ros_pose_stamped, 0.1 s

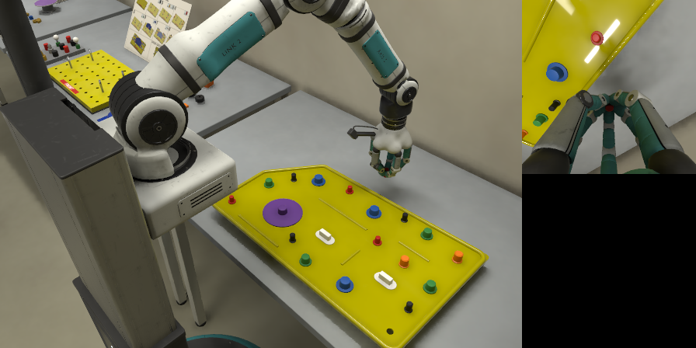R 629 -141 65, 0 0 -100, 98 -19 0, 8, tips 0 -11 146, 12 -4 145, 7 10 146, -7 10 145, -11 -4 145. Base. Camera -239 -686 885, 48 60 -64, 75 -66 -6
pose: {position: {x: 0.6295, y: -0.1412, z: 0.0653}, orientation: {x: 0.773, y: 0.635, z: 0.001, w: 0.000}}
gripper: {position: 0.0082}
thumb: {thumb_x: 0.0000, thumb_y: -0.0113, thumb_z: 0.1459}
index: {index_x: 0.0116, index_y: -0.0035, index_z: 0.1453}
middle: {middle_x: 0.0070, middle_y: 0.0105, middle_z: 0.1462}
ring: {ring_x: -0.0075, ring_y: 0.0097, ring_z: 0.1452}
little: {little_x: -0.0113, little_y: -0.0038, little_z: 0.1452}
base: {forward: 0.0000, left: 0.0000, turn_left: 0.000}

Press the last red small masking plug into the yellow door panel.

pose: {position: {x: 0.5893, y: -0.1748, z: 0.0715}, orientation: {x: 0.792, y: 0.611, z: 0.001, w: 0.000}}
gripper: {position: 0.0000}
thumb: {thumb_x: 0.0000, thumb_y: 0.0027, thumb_z: 0.1369}
index: {index_x: -0.0054, index_y: 0.0015, index_z: 0.1333}
middle: {middle_x: -0.0050, middle_y: -0.0076, middle_z: 0.1322}
ring: {ring_x: 0.0035, ring_y: -0.0043, ring_z: 0.1332}
little: {little_x: 0.0047, little_y: 0.0022, little_z: 0.1343}
base: {forward: 0.0001, left: -0.0001, turn_left: 0.000}
